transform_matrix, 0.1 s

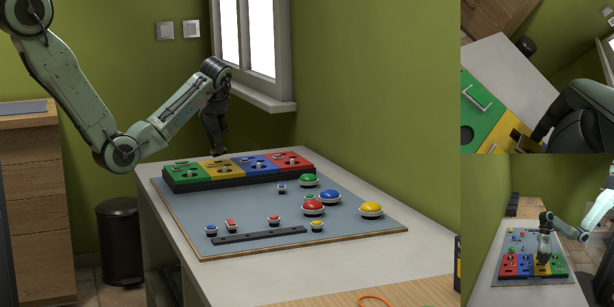R 459 407 101, 17 5 -98, -34 94 -1, 7, tips 19 37 149, 21 72 150, 9 54 76, -14 51 67. Base. Camera 678 -1611 572, -9 97 -24, 100 8 -5
matrix: -0.925 -0.339 0.172 0.459 -0.335 0.941 0.052 0.407 -0.179 -0.010 -0.984 0.101; gripper: 0.007; thumb: 0.019 0.037 0.149; index: 0.021 0.072 0.150; middle: 0.009 0.054 0.076; ring: -0.014 0.051 0.067
base: 0.000 0.000 0.000

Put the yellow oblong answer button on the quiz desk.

matrix: -0.926 -0.339 0.168 0.446 -0.334 0.941 0.060 0.425 -0.179 -0.001 -0.984 0.092; gripper: 0.000; thumb: 0.021 0.050 0.145; index: 0.023 0.060 0.146
